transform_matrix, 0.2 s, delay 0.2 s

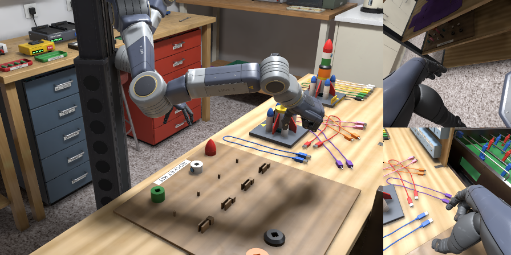R 576 -330 951, -9 40 -91, 98 20 0, 42, tips 15 6 125, 15 82 126, 6 44 75, -10 40 66, -21 39 59. L 124 254 650, 0 0 -100, -100 0 0, 96, tips 15 12 123, 21 -106 124, 4 -106 125, -13 -107 122, -28 -104 102. Base. Camera 417 -1309 1428, -13 88 -45, 99 14 -1
right matrix: -0.181 0.980 -0.085 0.576 0.892 0.200 0.405 -0.330 0.413 -0.003 -0.911 0.951; gripper: 0.042; thumb: 0.015 0.006 0.125; index: 0.015 0.082 0.126; middle: 0.006 0.044 0.075; ring: -0.010 0.040 0.066; little: -0.021 0.039 0.059
left matrix: -0.004 -1.000 -0.001 0.124 -1.000 0.004 0.003 0.254 -0.003 0.001 -1.000 0.650; gripper: 0.096; thumb: 0.015 0.012 0.123; index: 0.021 -0.106 0.124; middle: 0.004 -0.106 0.125; ring: -0.013 -0.107 0.122; little: -0.028 -0.104 0.102
base: 0.000 0.000 0.000

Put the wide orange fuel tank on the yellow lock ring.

right matrix: 0.091 0.995 0.030 0.551 0.911 -0.095 0.402 -0.408 0.403 -0.009 -0.915 0.938; gripper: 0.041; thumb: 0.015 0.007 0.125; index: 0.015 0.082 0.125; ring: -0.010 0.041 0.066; little: -0.021 0.040 0.058
left matrix: -0.004 -1.000 -0.002 0.124 -1.000 0.004 0.002 0.253 -0.002 0.002 -1.000 0.650
